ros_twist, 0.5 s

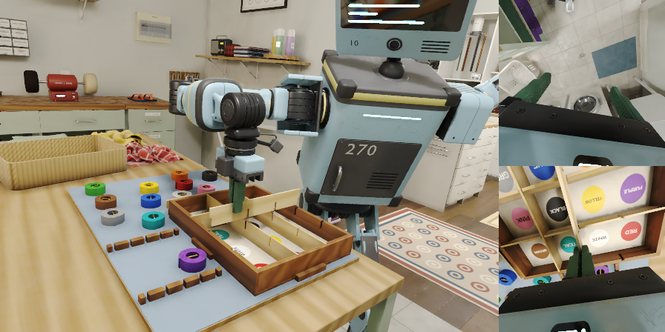R 405 -441 982, 0 0 -100, 84 54 0, 3. L 418 345 1223, 0 0 -100, 0 100 0, 110. Base. Camera 1077 -487 1278, -95 10 -29, 8 99 8

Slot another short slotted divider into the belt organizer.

right_twist: {linear: {x: -0.001, y: -0.001, z: -0.034}, angular: {x: -0.06, y: -0.03, z: 0.00}}
right_gripper: {position: 0.000}
left_twist: {linear: {x: 0.000, y: 0.000, z: 0.000}, angular: {x: 0.00, y: 0.00, z: 0.00}}
left_gripper: {position: 0.110}
cmd_vel: {linear: {x: 0.000, y: 0.000}, angular: {z: 0.000}}
